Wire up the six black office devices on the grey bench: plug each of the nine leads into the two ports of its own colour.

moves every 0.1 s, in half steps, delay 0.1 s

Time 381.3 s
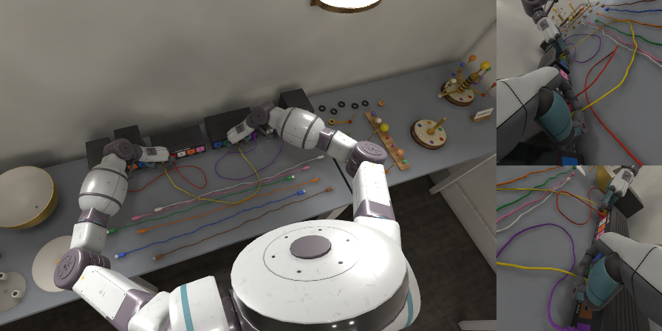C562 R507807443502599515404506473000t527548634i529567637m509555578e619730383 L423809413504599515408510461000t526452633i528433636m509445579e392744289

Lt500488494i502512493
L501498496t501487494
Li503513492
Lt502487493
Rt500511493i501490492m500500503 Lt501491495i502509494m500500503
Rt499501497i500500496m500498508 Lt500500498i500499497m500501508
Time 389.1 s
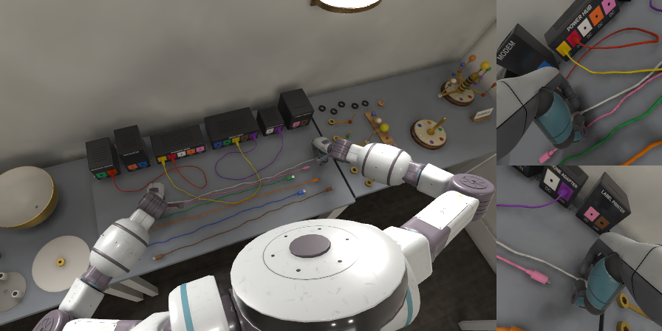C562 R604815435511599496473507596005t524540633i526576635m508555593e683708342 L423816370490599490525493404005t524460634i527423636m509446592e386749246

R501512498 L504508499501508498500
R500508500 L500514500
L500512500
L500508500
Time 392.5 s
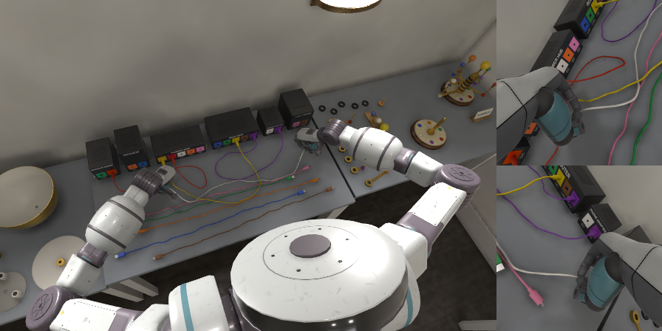C562 R586805441518598500426513566000t524548632i527568635m508554585e676710351 L431806385484598491473487405000t524452633i527431635m509446585e383743261

R457498514497462497500m500500502 L516496538496534501500e505490553
R455498514495462496500e463510538 L516500538494534500500e507490553
R454498516495462496500 L516498538494534500500m500500501
R456496516497462497500 L519496536496534501500
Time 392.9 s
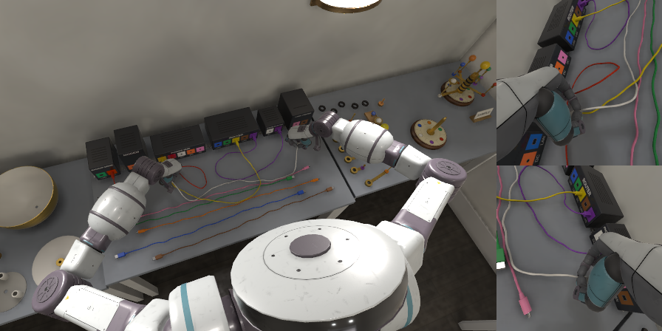C562 R577805444520598503411517543000t524548632i527568635m508554587e669713358 L434805393481598492450483415000t524452633i527431635m509446587e385742272

R457498512497462497500 L517498536496534501500
R457496514497462497500 L519496536495534502500
R455496514495460496500 L516496538495534502500
R457498514496460494500 L516498538496534501500
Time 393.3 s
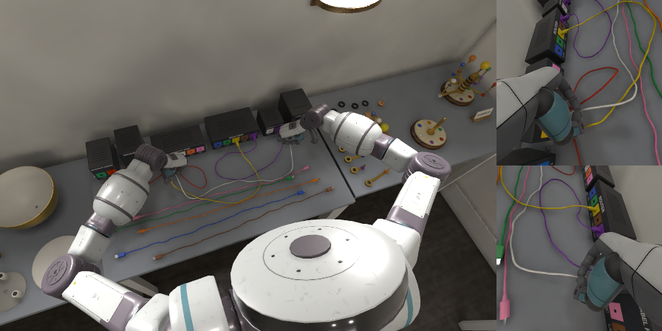C562 R568804447521598507403520517000t524548632i527568635m508554587e660716365 L438805401478597493431480430000t524452633i527431635m509446587e388741283

R456498516498462495500 L516500538494534500500
R457500514497464497500 L519502536496532501500
R455510514497468497500 L521512535495528502500
R455520512497472497500 L522522533497522501500
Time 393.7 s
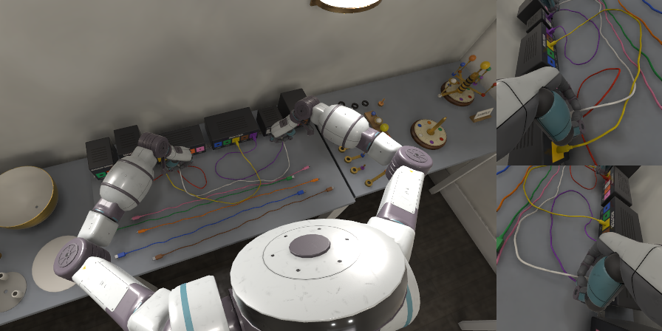C562 R559804450521597510403522490000t524548632i527568635m508554587e649720373 L441805409476597496417477449000t524452633i527431635m509446587e393740295

R463528508497478497500 L520526528497516501500
R472522507499486497500 L513520522497510501500
R483512505501494498500 L507510511500506500500
Re494496506
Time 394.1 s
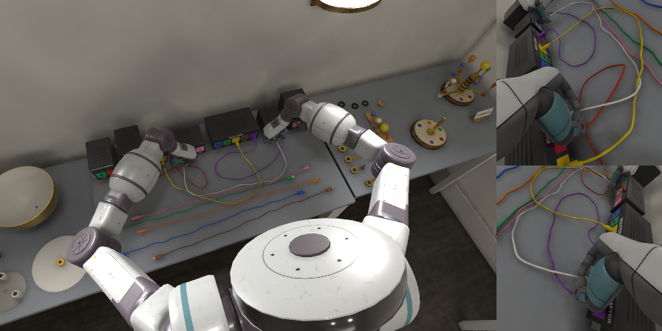C562 R552809452521597512406524476000t524548632i527568635m508554587e639724378 L444809414475597496412475459000t524452633i527431635m509446587e399741303

R501500498 Lm500500499
Rm500500499 Lm500500498
Rm500500498
hold
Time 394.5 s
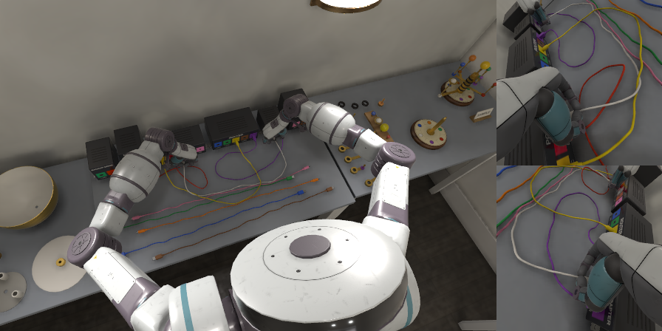C562 R552809452522597512406524476000t524548632i527568635m508554587e638723378 L445810414475597497412476459000t524452633i527431635m509446586e399742303

L499502502
R500502500 L499502502
hold
hold
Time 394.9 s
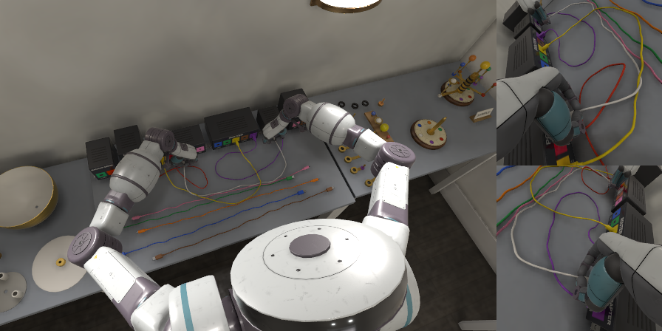C562 R552809452522597512406524477000t524548632i527568635m508554585e638723378 L444810414475597497412476459000t524452633i527431635m509446586e399742303

hold
R497496509498500499500 L497498508
R493494519496500499500 L496496518
R490494522 L495496521
R494500517 L494500517
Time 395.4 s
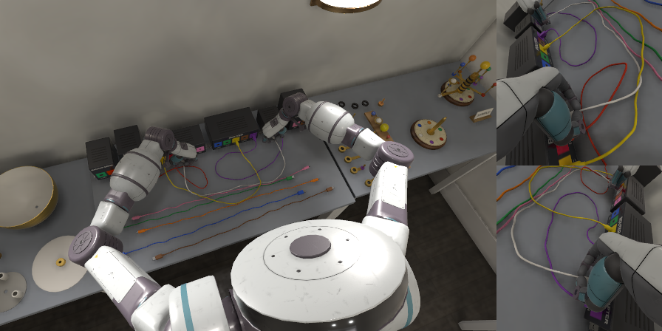C562 R551808454522597511406524476000t524548632i527568635m508554585e636723380 L444809416475597497412476459000t524452633i527431635m509446586e400742305

R495500513 L495498513
R493498513 L499496515
hold
hold
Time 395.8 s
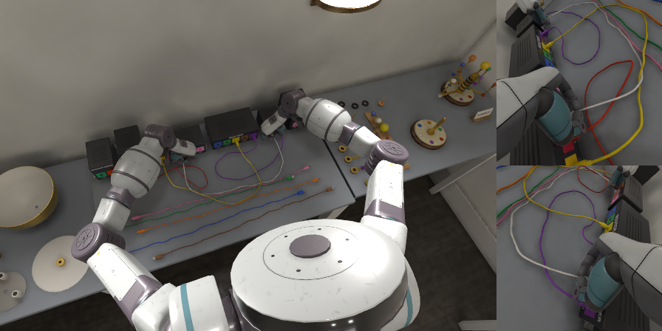C562 R550808457522597510406524476000t524548633i527568635m508554585e633724381 L444809418475597497412476459000t525452633i527431635m509446586e401741307

R498502506
Rm500500501 Lm500500501
hold
Rm500500502
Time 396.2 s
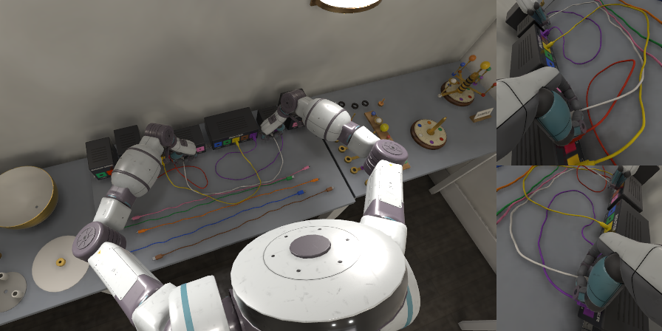C562 R550808457522597510406524476000t524548633i527568635m508554585e632724381 L444809419475597497412476459000t525452633i527431635m509446586e402741307

R498500506502498501500 L498500506502500501500m500500501
R494498504506498502500 L497498508506502502500
R493498508509496503500t500503499 L497498509508504503500
R492498510511496504500 L495496515508504503500e496492501
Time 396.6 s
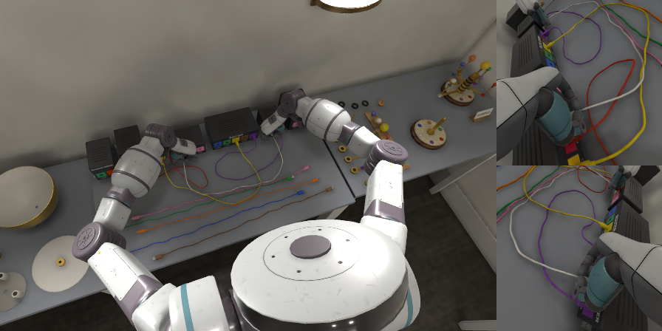C562 R549808457521597512406524475000t525548633i527568635m508554587e633724381 L444809419474597499412476460000t525452633i527431635m509446587e401741307

R491498514509496503500 L493498519506502502500
R491500520508496503500 L492498523506500502500
R491502520506498502500t500505498i501494497m500500499 L493502521504500501500
Lt499495498i501505498m500500499
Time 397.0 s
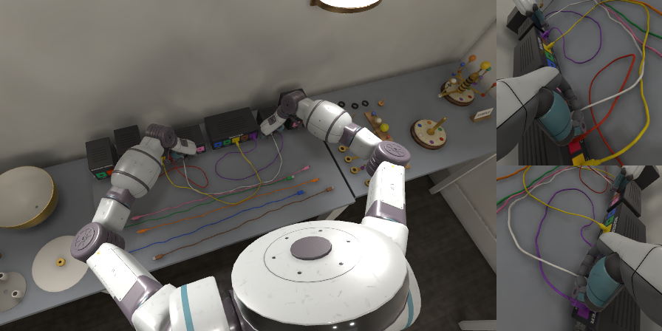C562 R548808458519596519406524474000t526548633i527569635m508554587e634724380 L443809421473596503411476461000t526452633i527431635m509446587e401741307

hold
Rt499507497i501493496m500500498
Lt499493497i501506497m500499499
R497500516 L493500514
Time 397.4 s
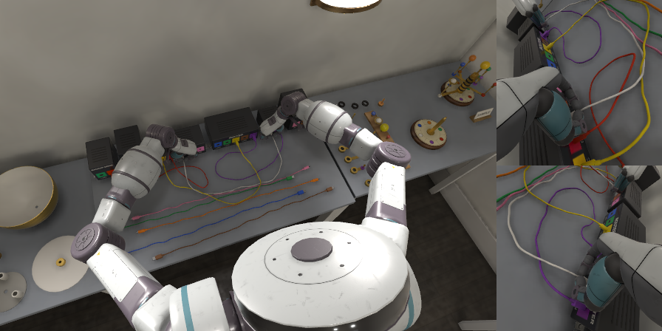C562 R548808458519596520406524474000t526547633i527568636m509554585e634724380 L443809421472596504411476461000t526452633i528431635m509446586e401741307

R497500509t500508496i502492495m500500498 L495500509t499492496i501507496m500499498
R499500502 L497500501
R501502496t500509496i502491495 L499500496t499491495i501509495m500500498
R503502492 L500502494
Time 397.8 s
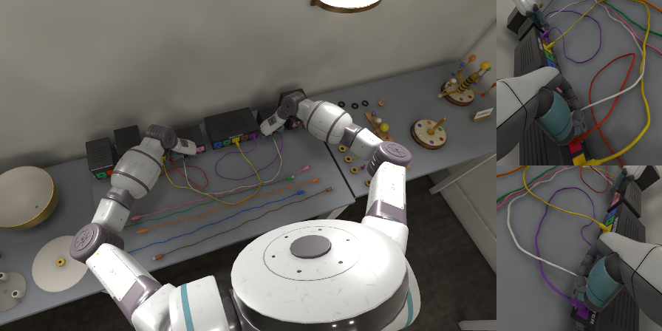C562 R548808458519596521406524474000t526548633i528568635m509554583e635724380 L443809421472596504411476460000t526451633i528431636m509445584e400741306

Rt500510495i501490494m500501498 L500500494
Rt501511495 L499500496m500500498
Ri502489494m500501498 Lt501492496m500500497
Rt501512494 Lt501491495m500500497
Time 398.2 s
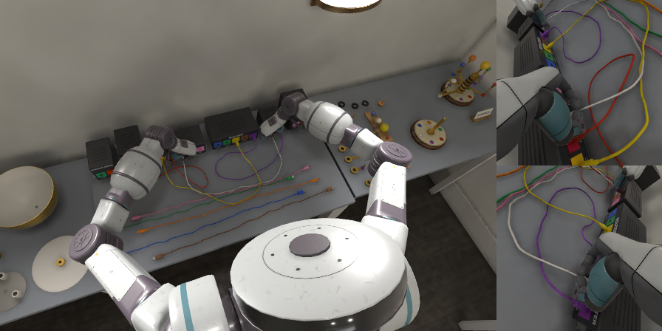C562 R548808458519596520406524474000t524548633i527568635m509555581e636724379 L443809420473596504411476460000t524451633i527431635m509445582e400741305

R500498500t502512494i503488493m500500499 Lt501490495i502511494m500499497
Rt502513493i502487492m500500498
hold
Lt502491495i502509495
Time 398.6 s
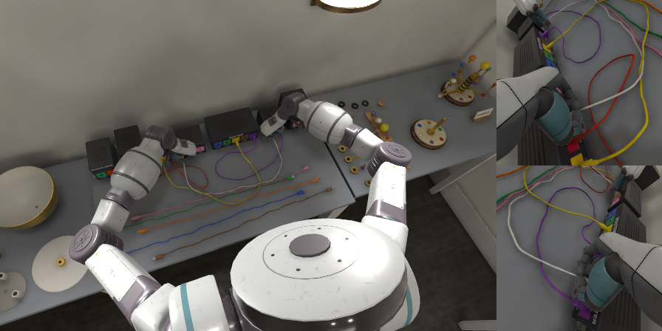C562 R548808458519596520406524475000t525548633i532566635m509556580e636724379 L443809420473596504411476460000t524451633i527431635m509444579e400741305

Rt501514493i498489493 Lt501494497i501506497m500501501
R501500496t501512494i498490494m500500501 Lt501496497i501505497m500501502
Rt500503497i497497497m500499506 Lt500501499i500500499m500501506
Rt501495500i498506500m500501509 Lt500507500i499494499m500501511
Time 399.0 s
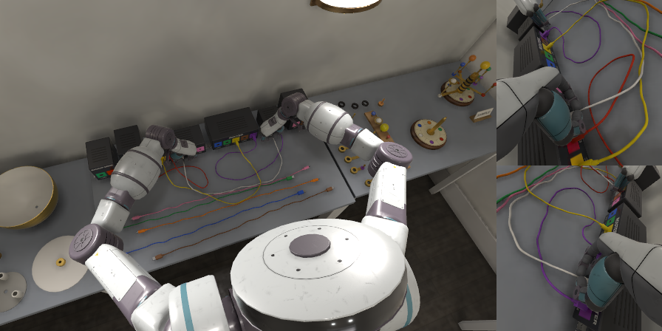C562 R548808457519596520406523475000t523548633i530567635m509556580e636724379 L443809420473596504411476460000t524451633i527431636m509445580e400741305

Rt501492500i498510500m500499511 Lt500508501i499493500m500500511
Rt501492501i498510501m500499509 Lt500508501i499493501
R499498502t500495501i498506501m500499505 Lt500504500
Rt500499500i499501500 Lt500501500i500499500
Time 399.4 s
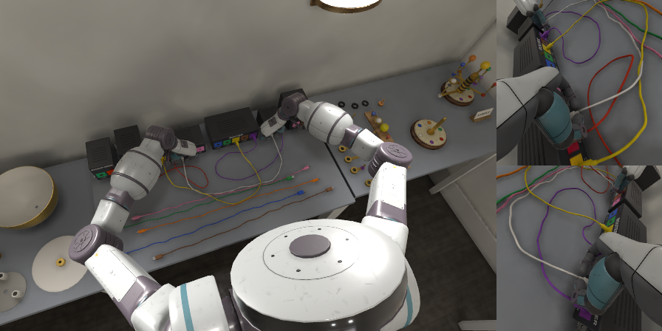C562 R548808457519596521406524474004t524540633i527576635m509554592e636724379 L443809420473596504411476460004t524459633i526424635m509445592e400741305

hold
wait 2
R503490492 L500490494
R508478484500504500500 L502476482500496500500
R516470472501512503500 L503470467503486499500
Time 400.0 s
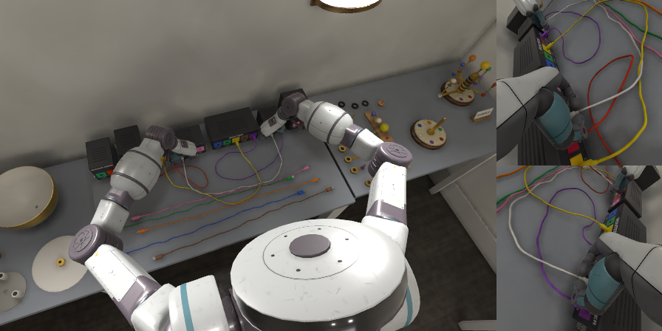C562 R548808457519596521406524474005t524540633i526577635m509554593e637724379 L443808419473596504411476460005t524460633i526424635m509445592e399741305

R527472461501520503500 L503474450503476499500
R534482457501528504500 L494484440503468497500
R533488461500532506500 L480490442503464497500
R530498468500534506500 L468498446503462497500
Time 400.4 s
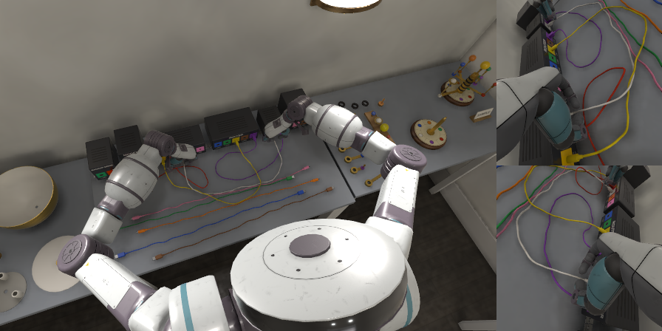C562 R553802450520596519403522487005t524540633i526577635m509554593e647721374 L443803410473596502418478447005t524460633i526424635m509445592e393741295

R528502476501536504500 L461500448503460497500
R529502478501536504500e544484471 L459502449503460497500
R530500477501536504500e542482470 L459502449503460497500
R530500477500536506500e540484470 L459500449503460497500
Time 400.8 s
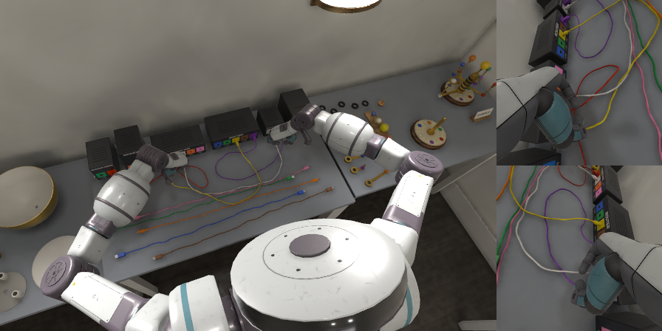C562 R559802444521597514403519512005t524540633i526577635m509554593e657719367 L436803399475597497436481425005t524460633i526424635m509445592e387741280

R530502477500536506500 L459500449505462498500
R530504477502536505500 L459504449505462498500
R529500478502536505500 L459502449503460497500
R530500477501536504500 L459500449503460497500
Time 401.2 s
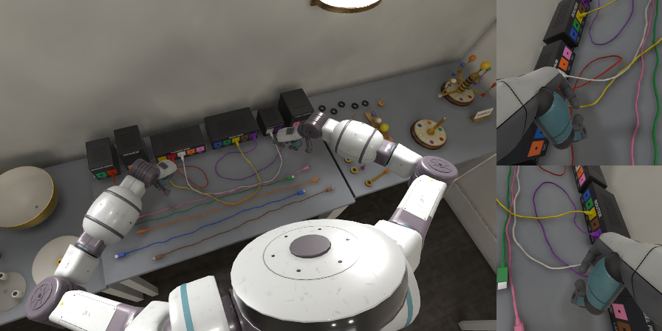C562 R565802439520598509408515537005t524540633i526577635m509554593e665716361 L428803389479598494459485410005t524460633i526424635m509445592e382740266

R530500477501536504500 L459502447503462497500
R530502477502536505500 L457502447503462499500
R529502478502536505500 L457502449503460499500e486480444
R529502478501536504500 L459502449503460499500
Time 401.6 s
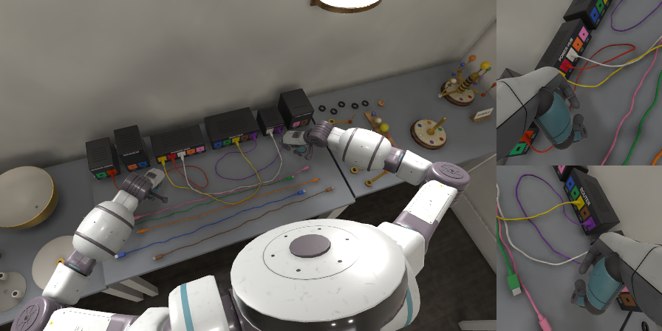C562 R572802434518598505420512559005t524540633i526577635m509554593e672714354 L419803378483598491486488402005t524460633i526424635m509445592e379738253

R530502477501536504500 L459500449505460498500
R532504475501536504500 L459504447505460498500
R536506470501536504500 L456506444503462499500
R541510468501534504500 L456512446503464499500
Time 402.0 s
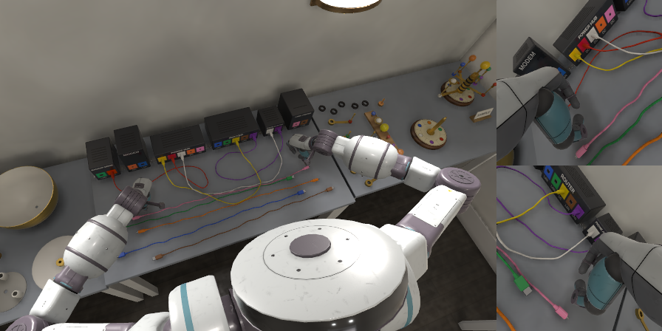C562 R578803429515599501438509578005t524540633i526577635m509554593e677712349 L411803367488599490514491401005t524460633i526424635m509445592e377733241

R544516465501528504500 L457518449503468499500
R541518468501522503500 L464522453503476499500
R532516475502516501500 L472516465501482498500
R518510485500508500500 L484510479500490500500
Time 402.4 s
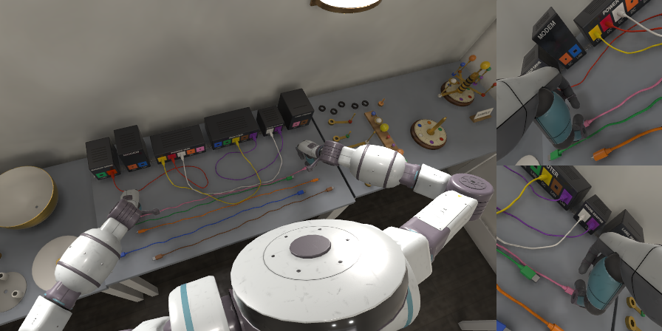C562 R586806422512599498455507589005t524540633i526577635m509554593e682709342 L402807356492599490536493407005t524460633i526424635m509445592e375729231

L494506494
hold
hold
hold
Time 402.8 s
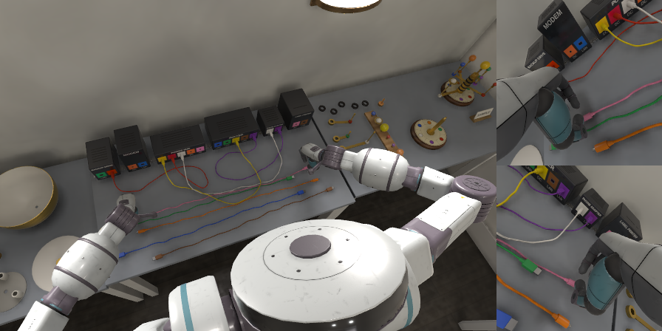C562 R588807420512599498459507591005t524540633i526577635m509554593e684708341 L400808354493599490540493409005t524460633i526424635m509445592e375728229

hold
hold
R501498498 L503498499
hold
hold
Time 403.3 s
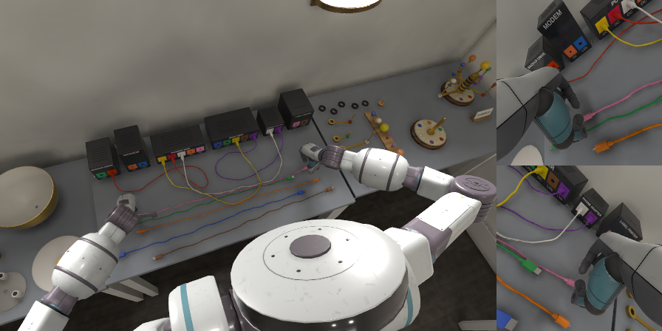C562 R588807420512599498458507591005t524540633i526577635m509554593e684708341 L400808353493599490540493408005t524460633i526424635m509445592e375728229

hold
R492512497 L508514503500498500500
R486526493 L517526506
R482540490 L521538507
R486542493e488522511 L514540507
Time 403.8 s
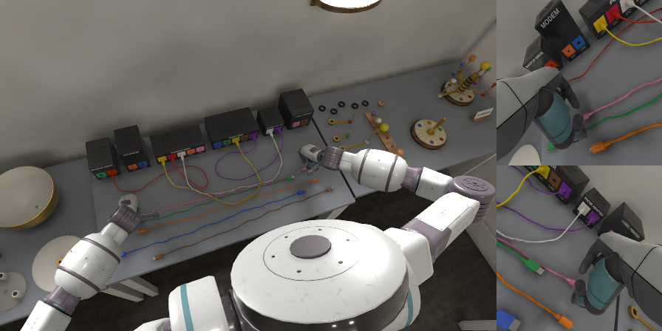C562 R587809419512599498459507591005t524540633i526577635m509554593e683709341 L402810354493599489540493409005t524460633i526424635m509445592e376730229

R491538495 L507538505
R496528499 L502530501e504510506
R500514500
L501506498
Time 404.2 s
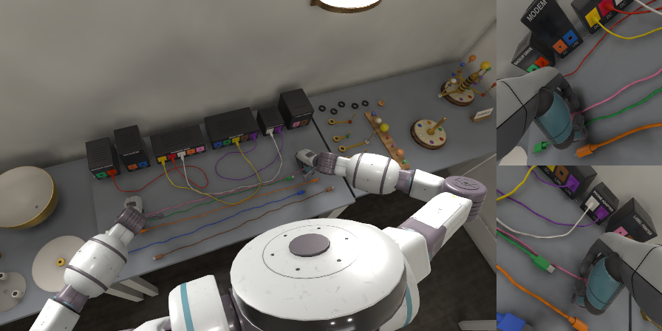C562 R585816419512599498459507591004t524540633i527576635m509554593e681713343 L404817355493599490541493409005t524460633i527424635m509445592e378735231

L501506498
hold
Rt500502500i500499501 Lt500498500i500501501
Rt500505500i500496501 Lt500494500i500504501
Rt500505500
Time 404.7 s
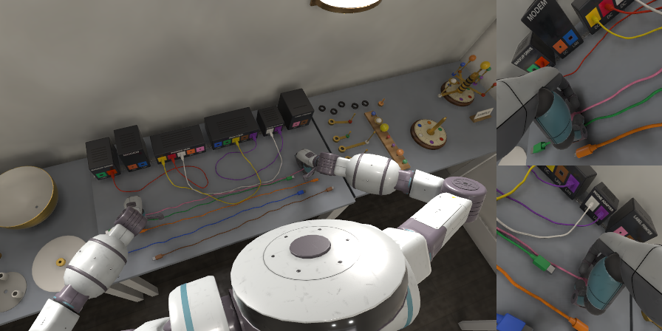C562 R585817419512599498459506591004t524541633i527576634m509554593e681713343 L404818355493599490541494409004t524459633i527424634m509445592e378735231

Rt500504500i501496500 Li500504501
Rt500503500i501496500 Lt500497500i500504501
R501506498t500503500i501496501 Lt500497500i500504501
Rt500498500i500496501 Lt500497500i500504501
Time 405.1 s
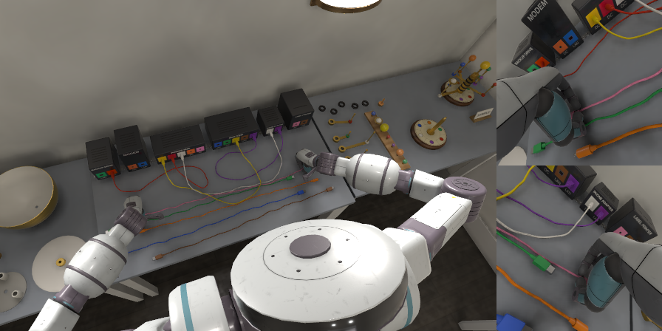C562 R585817419512599498459506591000t524546633i527571635m509554593e681714343 L404817355493599490541494409000t524454633i527429635m509445592e378735231

Ri500496501 Lt500501499i500501500
Rt500502499i500499499 Lt501497498i501503498m500501499
Ri500499499m500500498 Li501503498m500501497
Rt500506498i500499499m500500497 Lt501495498i501504499m500501496
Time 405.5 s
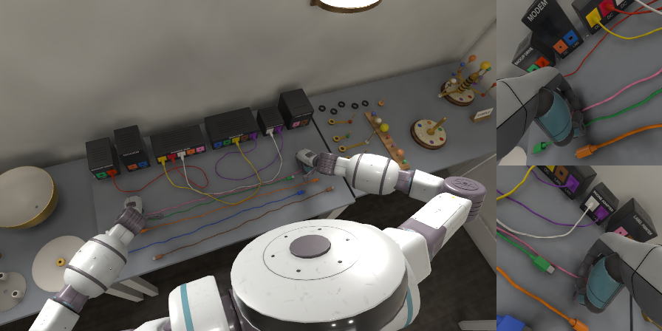C562 R585817419512599498459506591000t524544633i528567635m509554593e680714343 L404817355493599490541494409000t524453633i527431635m509445592e378735231

Ri500498499m500500496 Lt501495498i501505499m500500496
Rt501505498i501497499m500500496 Lt501495498i501506498m500500497
Rt501505498m500500496 Lt501494497m500500497
Ri501496498 Li501506497m500500497
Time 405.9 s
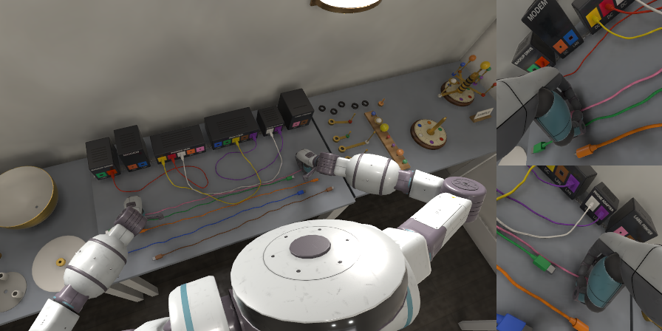C562 R585817419512599498459506591000t524547632i528568634m509554589e681714343 L404817355493599490541494409000t524452633i528431635m509446588e378735231

R501502498t501506498i501495498m500500498 L503504499t501493497i501507497
R499490502500496500500 L507488505498504499500t501493497m500499498
R499472508500492500500t501506497i501494497m500500498 L512470513498510499500t500496498i500505498
R498452518500486500500m500500498 L522450527500518500500t500498499i500503498m500500501
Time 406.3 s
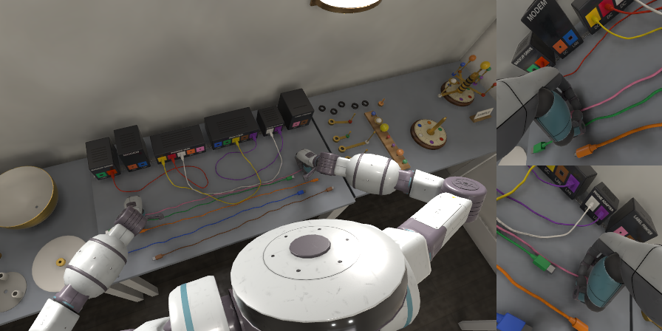C562 R585816419512599498458507590000t524548632i528569635m509554586e681713343 L405817355493599490540493409000t524451632i528432635m509446584e378735231

R498448525498478499500t500503499i500496498m500500498 L534446535500526500500
R497462531497470501500t500502500i500497499 L545462546501532498500t501497499
R498482535497466501500 L551484554499536497500
R497496537497464501500m500500501 L556496558499538497500
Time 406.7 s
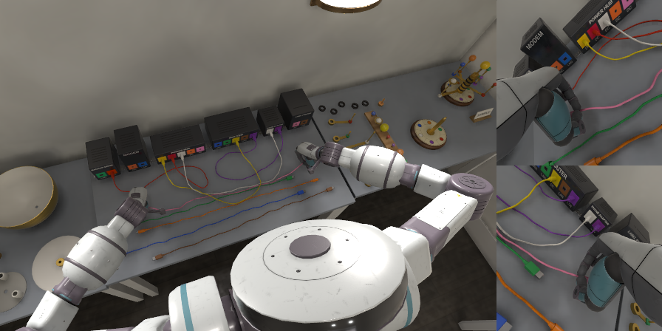C562 R585807424512599500445507583000t524548632i528569635m509554584e682708343 L411807362491599491524494403000t524452633i527431635m509446585e377734236

R497498539497464501500t501503499m500500502 L555496560499540497500
R497496539497464501500t501504498i501496498 L556498558499540497500
R497496539499464502500i501495498 L556496558501540498500
R497498539500464500500t501505498i501495497 L555498555501538498500m500500501e511512563
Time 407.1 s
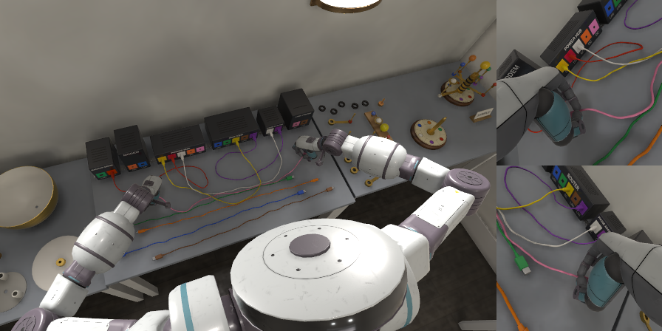C562 R584806431511599502425508566000t524548633i528569636m509554585e679708347 L422806375490599492496492400000t524452633i527431635m509446585e379739248

R497498539500464500500i501494497 L554496557501538498500
R497498537497464501500t501506497m500500499 L554498557499540497500
R497498539497464501500i501493496 L554498557499540497500m500500501
R497496539498464499500 L554498557499538497500
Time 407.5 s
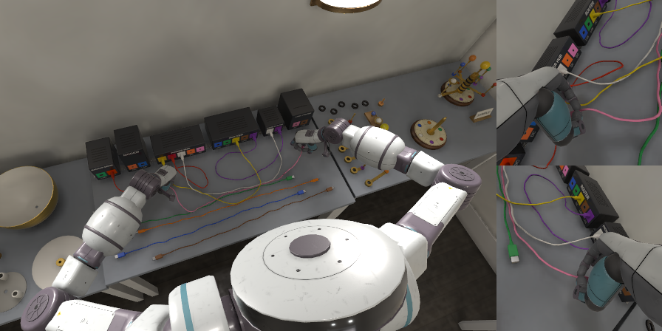C562 R583805439510599504411507545000t524549633i528568636m509554585e675710352 L433806386489599495468492406000t524452633i527431635m509446586e382741262

R495496538498464499500t501507497i501492496m500500499e465514532 L556496558501538498500m500500501
R497498537498464499500e465514534 L556496558501540498500
R497498539499464502500t501509496i501491495m500500498 L554496557501540498500
R495500537497464501500 L555500555499538497500
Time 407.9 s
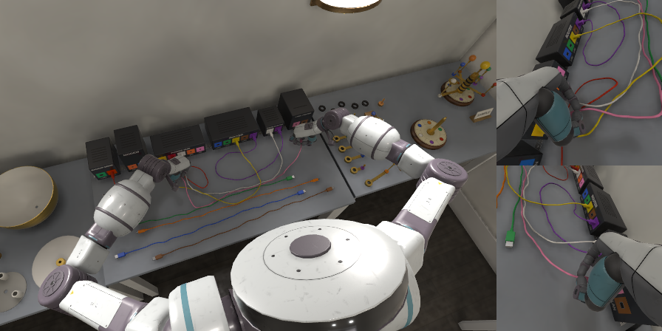C562 R582804448509599506403507521000t524549633i528568636m509554584e668713358 L445805399489599498443492418000t524452633i527431635m509446587e387743278

R496494541498464499500t502510495i502490494 L554494557499538497500
R499496540498466499500 L554496557499538497500
R499504538498466499500t502511494i502489493m500501499 L553502555498538499500
R506512538500470500500 L545510552500534500500
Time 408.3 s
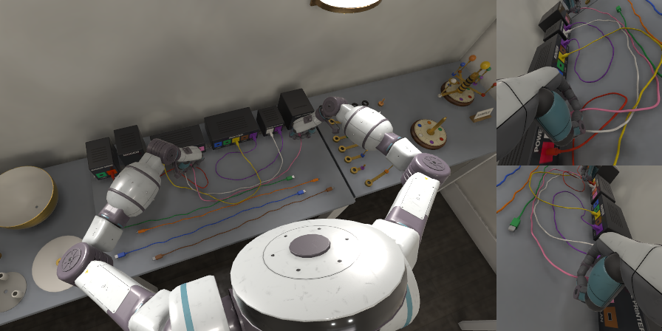C562 R582804456506600506400506495000t524549633i527568636m509554582e659718366 L456805410490600500423492437000t524452633i527431635m509446587e395744294

R513520536500476500500t503512494i503488493m500501498 L539518546501528498500
R518526528499484497500 L528526535501520498500
R513520522501488498500t503513493i503487492m500500498 L521522524500514500500e528500533
R509510512t501512494i499488493m500500498 L508512513e514496520
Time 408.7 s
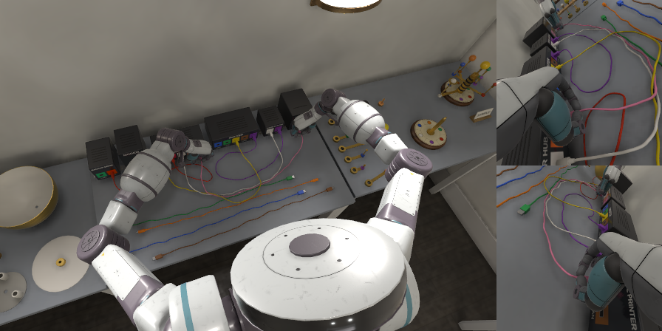C562 R584808463504600506403506478000t524549633i530567636m509556581e649722372 L465808420491600501411493455000t524452633i527431635m509446587e404746307

Rt501507496i496493496 L503504503502502501500e504496506
Rt501505498i495496498
Ri501494496 L501500498m500500499
Rt503506497
